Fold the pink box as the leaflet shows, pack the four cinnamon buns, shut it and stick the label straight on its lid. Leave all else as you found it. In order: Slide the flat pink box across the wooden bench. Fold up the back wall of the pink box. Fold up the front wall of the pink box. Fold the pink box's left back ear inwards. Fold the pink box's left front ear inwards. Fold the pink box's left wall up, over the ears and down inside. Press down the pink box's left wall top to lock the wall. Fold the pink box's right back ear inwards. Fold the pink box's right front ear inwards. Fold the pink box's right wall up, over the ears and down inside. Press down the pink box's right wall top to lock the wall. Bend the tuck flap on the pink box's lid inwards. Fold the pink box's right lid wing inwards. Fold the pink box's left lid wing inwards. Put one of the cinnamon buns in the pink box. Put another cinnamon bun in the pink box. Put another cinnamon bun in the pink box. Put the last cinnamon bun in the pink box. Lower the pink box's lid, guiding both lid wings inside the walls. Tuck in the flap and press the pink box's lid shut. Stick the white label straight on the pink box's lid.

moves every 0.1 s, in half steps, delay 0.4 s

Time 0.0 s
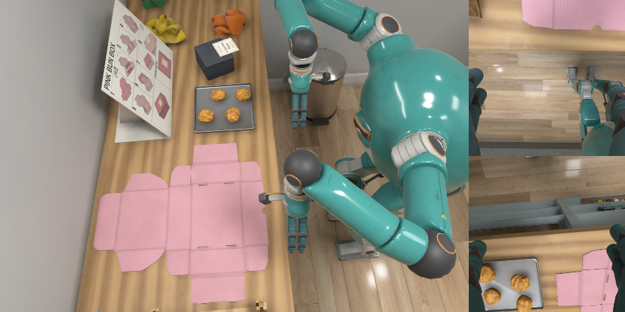C557 R534737444500600500499500400126t500425646i512574647m488574647e533691518 L522727348499600499501501600126t500575645i512426647m488426647e582697313

hold
R500494500e495506496 L500494500
R500480500e488510493 L502478499e497492499
R502462499499500503500e489504490 L503462501499500503500e494482499
R503448501e495492489 L503450501e494472499
R503444501e500480488 L503442501e494464502
R502450499e503474491 L502446499e497460502
R502456499501500502500e507470493 L502454499e501458502
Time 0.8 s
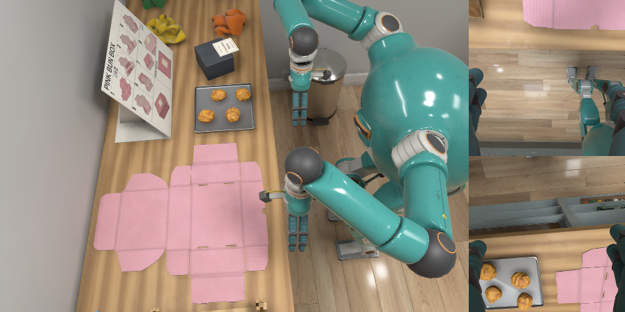C557 R534733444500600500499500400126t500425646i512574647m488574647e532692517 L522723348499600499501501600126t500575645i512426647m488426647e582696313

R500458500e509470496 L500458500e501460502
R500462500500500500500e512474497 L500462500e499464503
R498470501e513480499 L497470499e499468503
R496484500501500497500e513490499 L494486499499500498500e498478501
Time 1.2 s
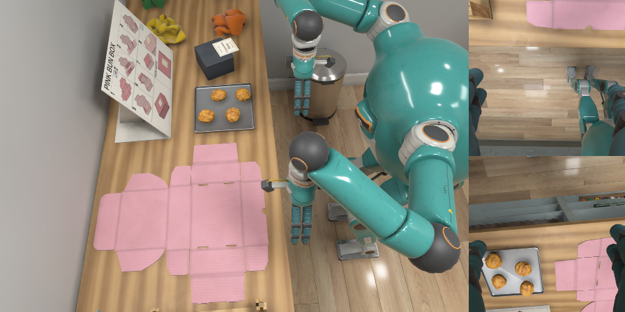C557 R535722444498600500499500400126t500425646i512574647m488574647e532688515 L523711348498600499501501600126t500575645i512426647m488426647e581688313

R496502500500500496500e503510498 L494504502e494496502
R497508499 L496510500501500497500e496504500
Le496506500
hold
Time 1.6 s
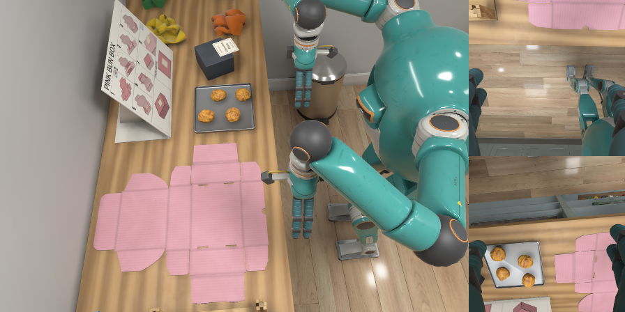C557 R535714444498600500499500400126t500425646i512574647m488574647e534682514 L523703347498600499501501600126t500575645i512426647m488426647e581680313

hold
hold
B499503501
B498508503
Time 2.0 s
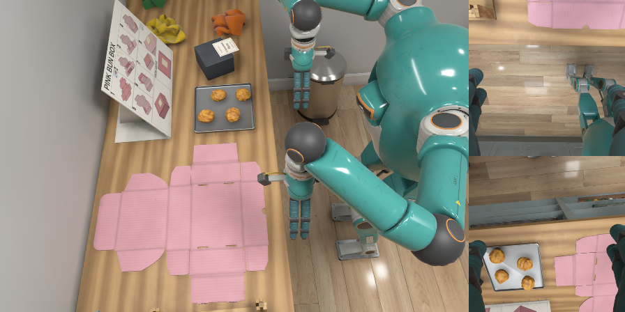C557 R534715443500600499499499400126t500425646i512574647m488574647e535684514 L522705348500600499501501600126t500575645i512426647m488426647e580680314

B497513504
B496518506
B495523508
B494526509
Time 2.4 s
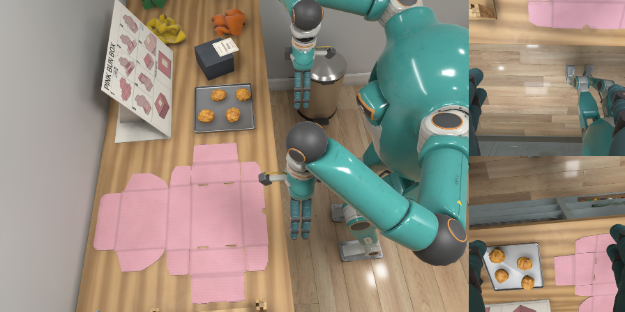C557 R534715443500600499499499400126t500425646i512574647m488574647e535684513 L522704347500600499501501600126t500575645i512426647m488426647e580680313

B493529510
B492532511
B492534511
B492536512
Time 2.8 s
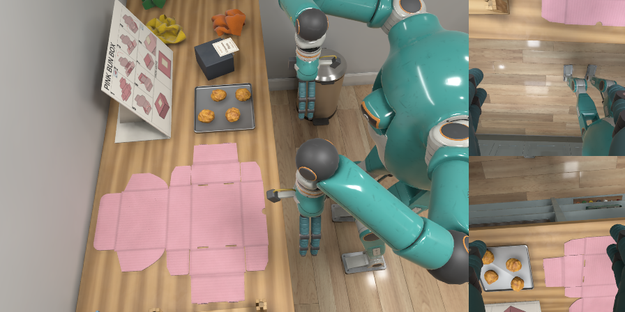C557 R536715433500600499502499400126t500425646i512574647m488574647e535684504 L526704336500600499499501600126t500575645i512426647m488426647e584680305

B492537513
B491537513
B491537512
B491536512
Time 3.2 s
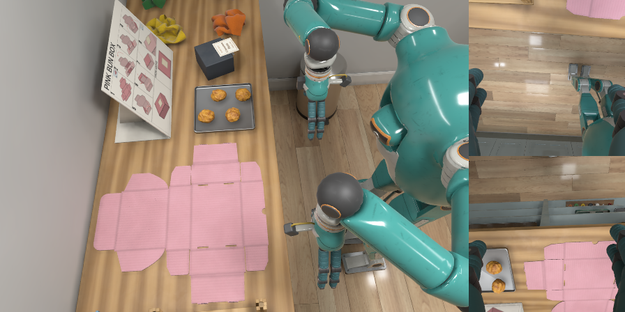C557 R540715418500600499504499400126t500425646i512574647m488574647e536684488 L532704321500600499496501600126t500575645i512426647m488426647e592680290

B492533511
B493531510
B494528509
B494525509
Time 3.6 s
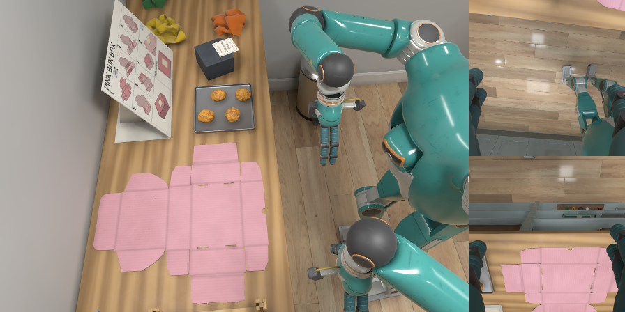C557 R545715396500600499509499400126t500425646i512574647m488574647e539684468 L542704299500600499492501600126t500575645i512426647m488426647e602680273

B495520508
B496516506
B498511503
B499507502
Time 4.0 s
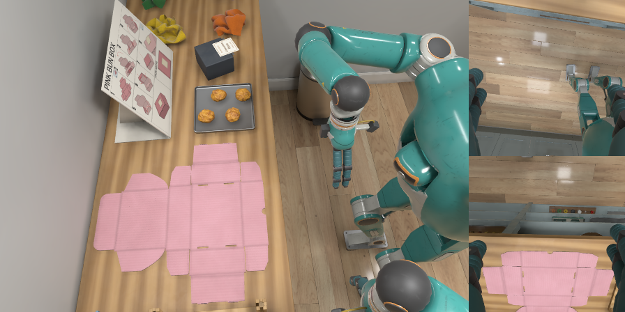C557 R549715382500600499511499401126t500425646i512574647m488574647e541683452 L548705285500600499489500599126t500575645i512426647m488426647e610680258

hold
hold
hold
Lt500501500i500499500m500499500
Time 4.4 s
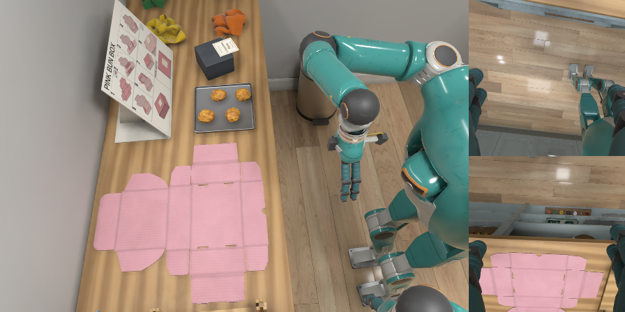C557 R552714372500600500513500401126t500425646i512574647m488574647e543683443 L553704276500600500487500599126t500575645i512426647m488426647e615680251

Lt500507496i500493497m500493497
Lt500516490i500483491m500483491
Lt500522484i500477485m500477485
Lt500520484i500479485m500479485
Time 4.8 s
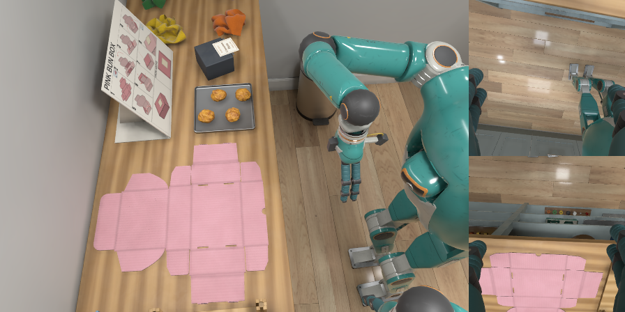C557 R552715372500600499513499401126t500425646i512574647m488574647e543683442 L553704276500600499487501599126t500575645i512426647m488426647e616680250

hold
hold
hold
hold
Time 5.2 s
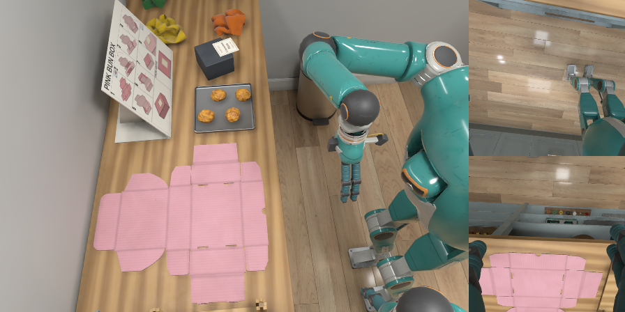C557 R552715372500600499513499401126t500425646i512574647m488574647e543683442 L553704276500600499487501599126t500593634i512407636m488407636e616680250

Rt500499499i500501499m500501499
Rt500493496i500508496m500508496
Rt500483490i500518491m500518491
Rt500477484i500524485m500524485
Rt500480484i500521485m500521485
Ri500513490m500513490
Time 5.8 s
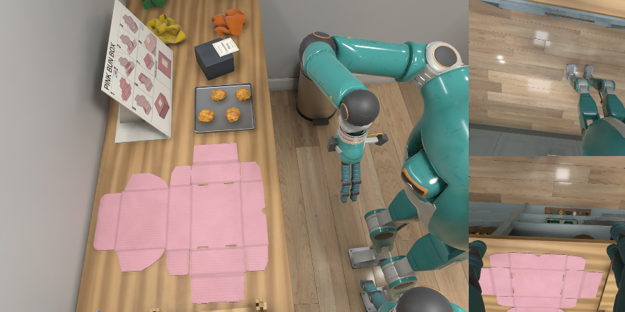C557 R552715372500600499513499401126t500425645i512574647m488574647e543683442 L553704276500600499487501599126t500602626i512398629m488398629e616680250

hold
hold
hold
R478512502500502504500e504486514 L495494522511500502500t500493506i500508505m500508505
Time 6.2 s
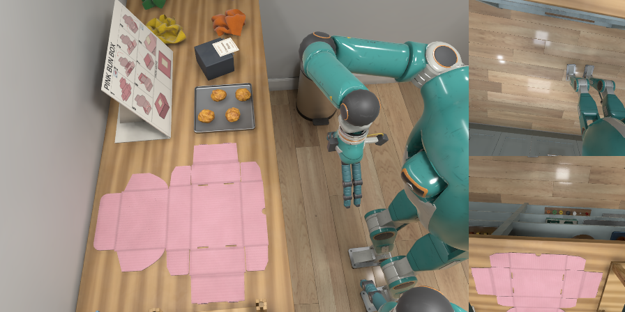C557 R552715372500600499513499401126t500403631i512596634m488596634e543683442 L553704276500600499487501599126t500602626i512398629m488398629e616680250

R453526504499502510500e509472528 L491488549522502505500t500488510i500513508m500513508
R424542508496504517500e511464536 L485482579536502508500t500488510i500513509m500513509
R402554511498506523500e506486534 L481478603548502507500t500487510i500512508m500512508
R389560512497508525500e498514523 L480474613553504508500t500488509i500512508m500512508
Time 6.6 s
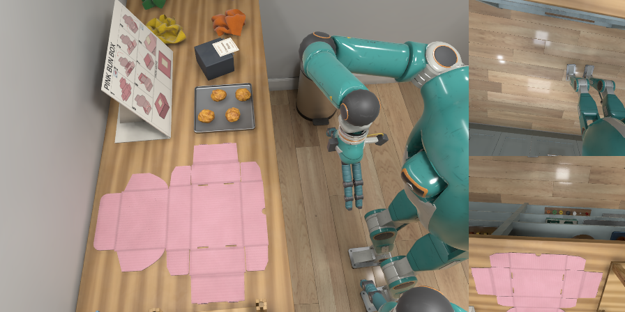C557 R552715372500600499513499401126t500398626i512603629m488603629e543683442 L553704276500600499487501599126t500602626i512398629m488398629e616680250

R388560511496506527500e495528518 L479472614554504510500t500487508i500514508m500514508
R388562511496506527500e493534514 L479474614554502510500t500487506i500513506m500513506
R389560512497506525500e491546508 L479470611555502507500t500488503i500512503m500512503
R391562511497508525500 L480464601555498505500i500510501m500510501
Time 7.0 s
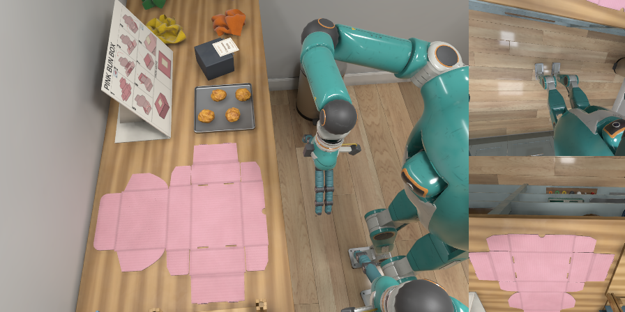C557 R537723374488599499510500401126t500398626i512603629m488603629e544678448 L551701292496597524489476596126t500589637i512412638m488412638e613680251

R389560510496508527500 L477454589556494502500i500513500m500513500
R391564509496506527500 L478446576554488496500t500499500i500513500m500513500
R393564507497506525500 L479436564555486489500t500495500i500512500m500512500
R401564505497506521500 L479430556555484486500t500490500i500512500m500512500
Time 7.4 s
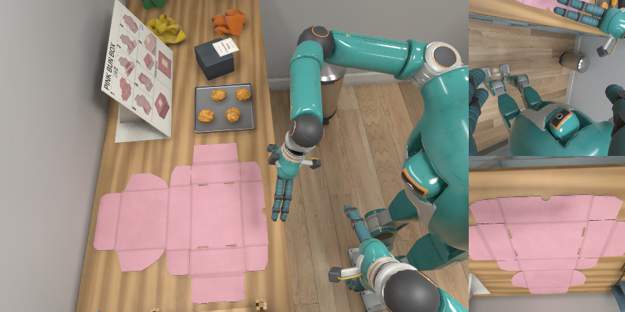C557 R509738376468595498505499400126t500398626i512603629m488603629e543686451 L546693320491577564494436576124t500571646i512430646m488430646e610683251

R411568498496504517500 L478430555555482486500t500490499i500506500m500506500
R425572494498502511500 L479428556555482486500t500490499i500505500m500505500
R439572490500500507500 L480432554552484485500t500491500
R455558489e500532460 L484444541542488487500t500495500i500501500m500501500
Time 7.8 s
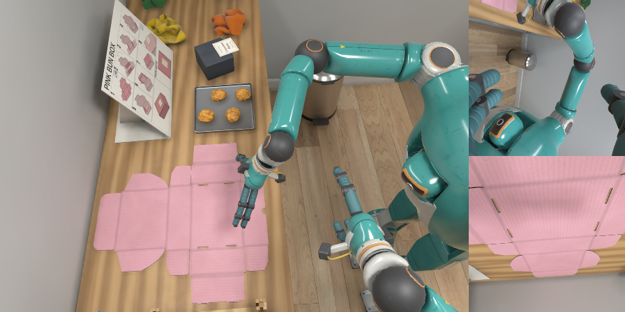C557 R485751379452588498500498400126t500398626i512603629m488603629e541696450 L541680337487546588484412544104t500566646i512445646m488445646e607687251

R470542491 L490462528531490492500t500494501i500508500m500508500
R486520493 L495480515517494496500t500499500i500501500m500501500
R498508497 L499494506t500495500i500504500m500504500
Lt500498499i500497500m500497500
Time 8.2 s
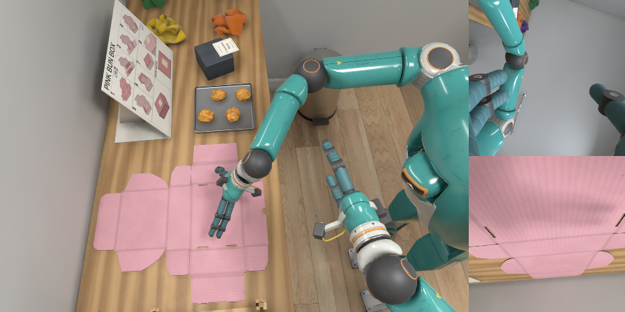C557 R469766377446584498499497400126t500398626i512603629m488603629e541706442 L537664349479512597471405505086t500554645i512451646m488451646e603691252

Lt500499500
hold
hold
hold
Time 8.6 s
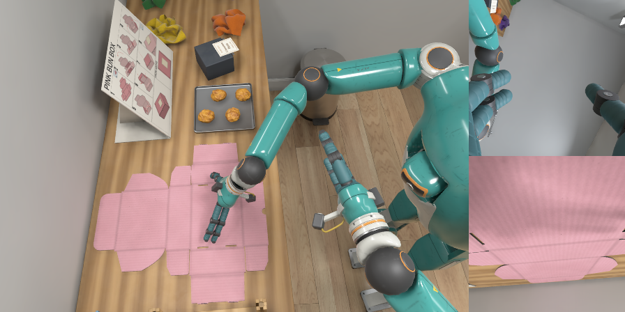C557 R466769376446584498499497400126t500398626i512603629m488603629e541709438 L536660352476502597468405494078t500549646i512455646m488455646e602693252

R501500497
hold
hold
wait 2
L498496501503500498500e503496498
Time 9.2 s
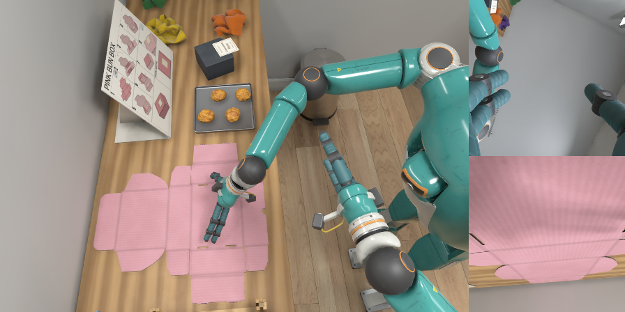C557 R466770376446584498499497400126t500398626i512603629m488603629e541709438 L536660352476502597468405494080t500550646i512452646m488452646e602693252

L497486502509498496500e504492500
L496478505516496492500e500500500
L492468505523496488500e498498501
L482470505529494482500e496504500
R497496499 L477456501533490481500e497496502
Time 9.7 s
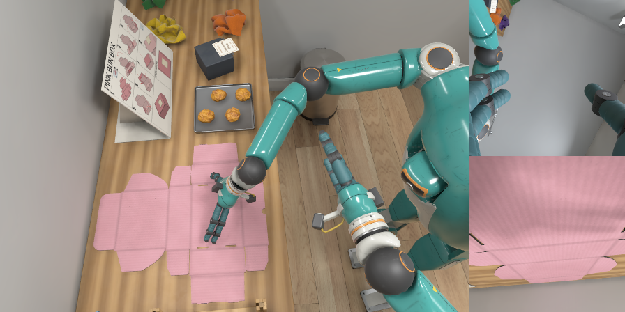C557 R466770376446584498499497400126t500398626i512603629m488603629e541709438 L535660352476501597467406493080t500550646i512452646m488452646e602692252

L469462496538488473500e497498502
L460466490540484467500e497500502
L452474485542482461500e495498503
L442492480542480454500e493498504
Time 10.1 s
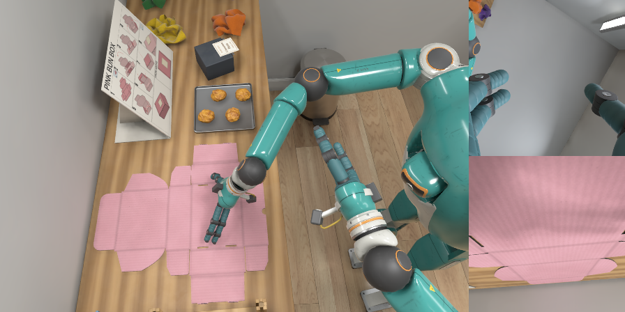C557 R466770376446584498499497400126t500398626i512603629m488603629e541709438 L533653353472488595460411477080t500550646i512452646m488452646e602692253

L432510475540476448500
L429530472537472440500
L430558469533470433500e495496503
L437582469526470430500e492498505
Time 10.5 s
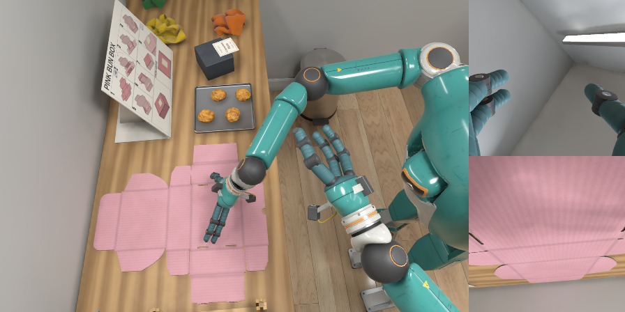C557 R466769376446584498499497400126t500398626i512603629m488603629e541709438 L525646351457470585445434449080t500550646i512452646m488452646e601691253

L448610474519470426500e492502503
L466628477515472424500e493496504
L488646482508474421500e495494503
L512650482501476421500e495496503
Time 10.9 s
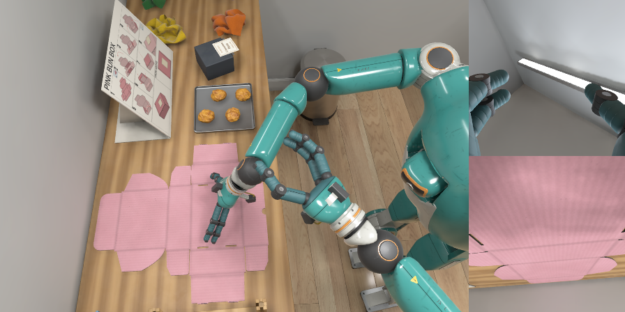C557 R466770376446584498499497400126t500398626i512603629m488603629e541709438 L509652344429474566438479425080t500550646i512452646m488452646e599691254

L536648486496478420500
L556642487490482423500
L573632488487488428500
L586614485484490432500
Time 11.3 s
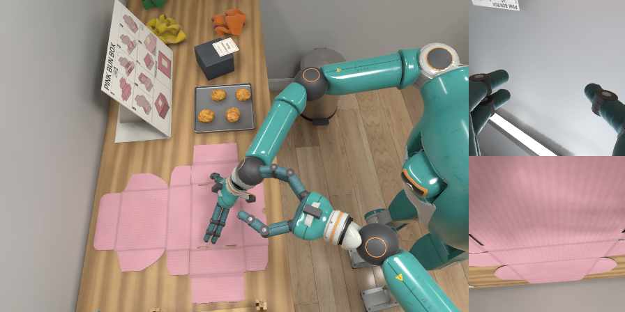C557 R466770376446584498499497400126t500398626i512603629m488603629e541709438 L501680339413513548455519413080t500550646i512452646m488452646e598691255

L590596485485494436500
L588576486485496443500
L583560484485498450500
L574544485486500459500
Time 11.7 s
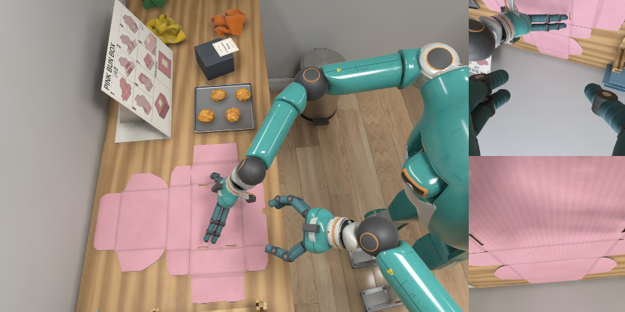C557 R466770376446584498499497400126t500398626i512603629m488603629e541709438 L512712336429562534482532407080t500550646i512452646m488452646e597690256

L560532490488502467500
L544520491491502475500
L527512494495502484500
L512504497
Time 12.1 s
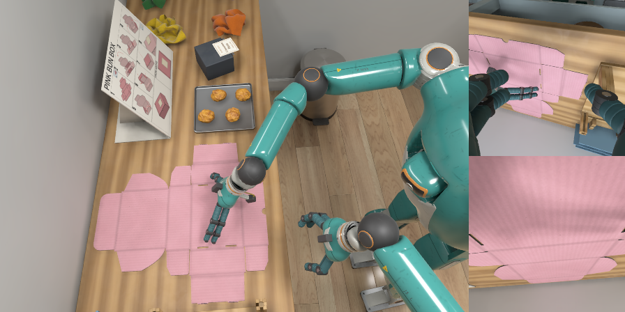C557 R466770376446584498499497400126t500398626i512603629m488603629e541709438 L532730332460589523498524403080t500550646i512452646m488452646e596689256

L504502500499500498500
L500500500
hold
hold
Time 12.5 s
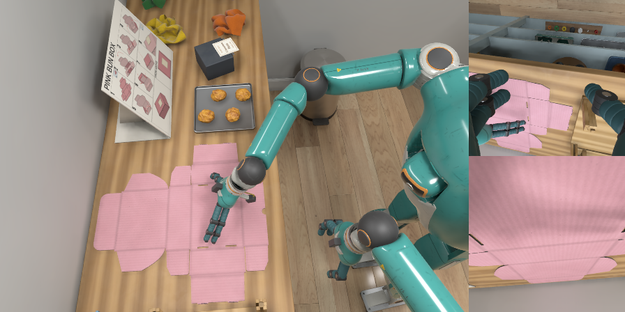C557 R466770376446584498499497400126t500398626i512603629m488603629e541709438 L542735329477596517501518402080t500550646i512452646m488452646e595689257

R497504499
R494512499
R489522498500502500500
R483532499
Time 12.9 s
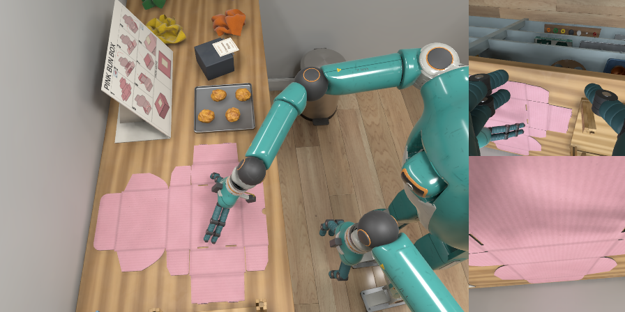C557 R466770376446584498499497400126t500398626i512603629m488603629e541709438 L543736329479596517501517401080t500550646i512452646m488452646e595689257

R483530499
R487524499
R492514498
hold
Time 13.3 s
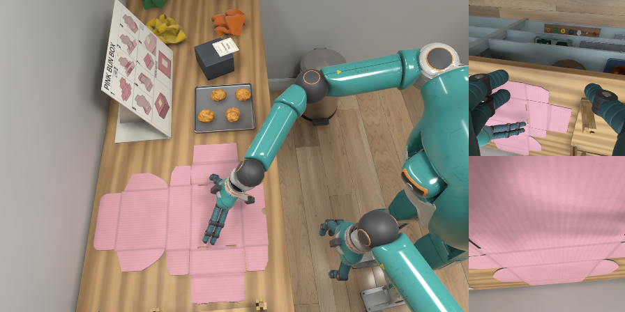C557 R465772376446584498498497400126t500398626i512603629m488603629e541711436 L543736329479596517501517401080t500550646i512452646m488452646e595689257

hold
hold
R500504500
R500508500
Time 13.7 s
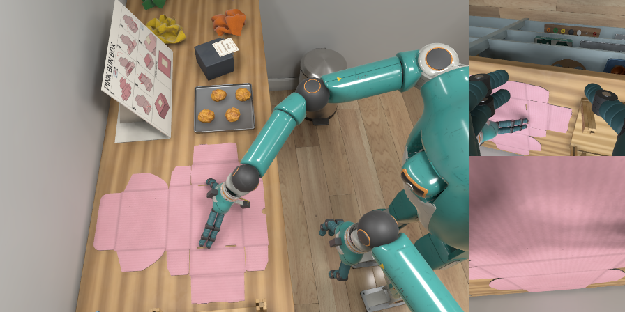C557 R462777376446584498498497400126t500398626i512603629m488603629e542714432 L543736329479596517501517401080t500550646i512452646m488452646e595689257

R500512500
R501516502
Ri500498501
R503514501
R502514499499500498500i500497502
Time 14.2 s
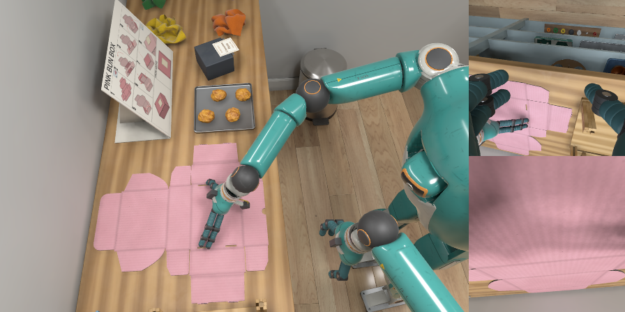C557 R462778375445584498498496400126t500398626i512603628m488603629e542715432 L543736329479596517501517401080t500550646i512452646m488452646e595689257

hold
Rt500501501
R508516502
R519516504t500502501i500498501
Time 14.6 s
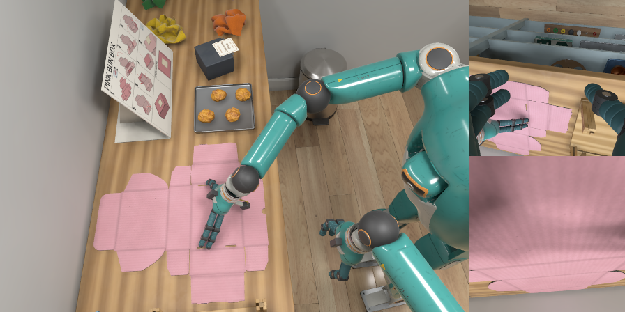C557 R462778375445584498498496400126t500397625i512603628m488603629e542715432 L543736329479596517501517401080t500550646i512452646m488452646e595689257

R538518507
R555520507
R565520508
R566520510
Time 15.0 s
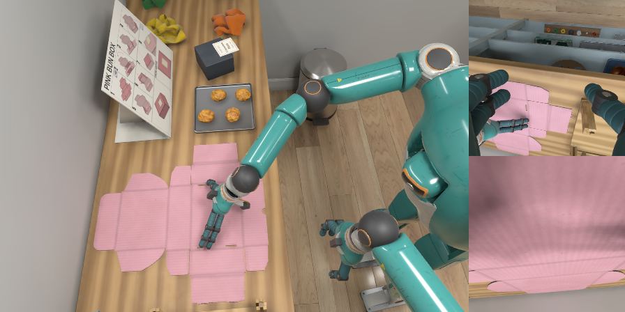C557 R462778375445584497498496400126t500397625i512602628m488603629e542715432 L543736329479596517501517401080t500550646i512452646m488452646e595689257

R566520510
R566520510i500500499
R569520510
R567520511
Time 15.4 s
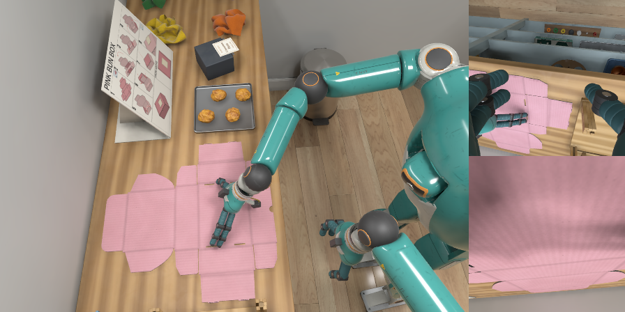C557 R471778376445583498498496400126t500398625i512601629m488603629e541714440 L543736329479596517501517401080t500550646i512452646m488452646e595689257

R566522510i500502499
R566522510
R569520510i500502499
R568520509
